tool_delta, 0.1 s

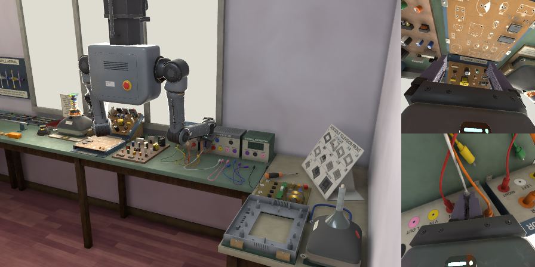R 40 831 2169, -4 89 45, -89 -24 39, 12. L -636 703 2247, 16 92 35, -92 0 40, 94. Base. Camera 887, 0 33 95, 100 0 0

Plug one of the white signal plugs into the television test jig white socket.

R486500501499497499488 L498500500500500500500 B500500500
